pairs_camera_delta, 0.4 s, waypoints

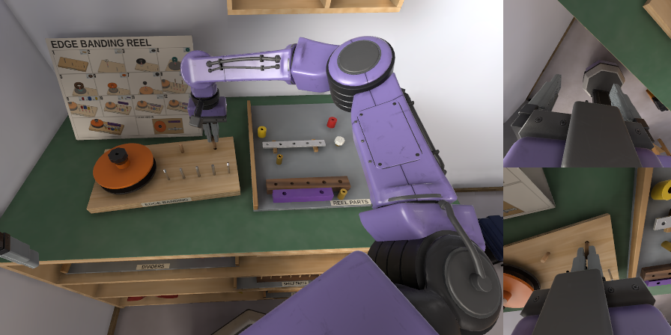R -114 -92 705, 0 61 79, 100 -3 2, 9. L -433 182 405, 0 61 79, 85 -41 32, 94. Base. Head -31 52. Camera 1382, 0 -61 -79

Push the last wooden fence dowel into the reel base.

R: position x=+0 y=+6 z=+8 rotation rx=+0.0 ry=+0.4 rz=+0.8 grip=-9 | L: position x=+0 y=+0 z=+1 | base forward=+0 left=+0 turn_left=+0.0 | head pan=-0.1 tilt=+0.0
